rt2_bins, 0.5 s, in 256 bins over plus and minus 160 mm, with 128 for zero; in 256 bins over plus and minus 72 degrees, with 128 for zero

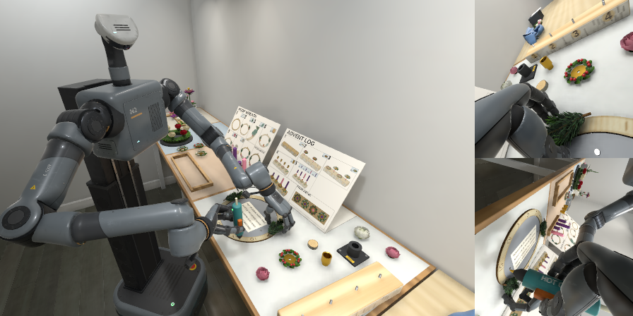R 534 -179 143, 75 53 -40, -57 82 0, 34, tips 17 19 124, 26 70 125, 6 69 125, -13 41 60. L 650 -33 27, -2 3 -100, -95 30 3, 49, tips 17 -12 124, 26 -79 125, 6 -77 124, -13 -41 62. Base. Camera 706 -723 680, -26 84 -47, 96 29 -1

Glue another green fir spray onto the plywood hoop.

0 128 128 128 128 128 128 207 128 128 128 128 128 128 128 128 128 128 128 128 128 128 128 128 128 128 116 128 132 128 128 125 128 128 125 128 128 128 128 128 128 128
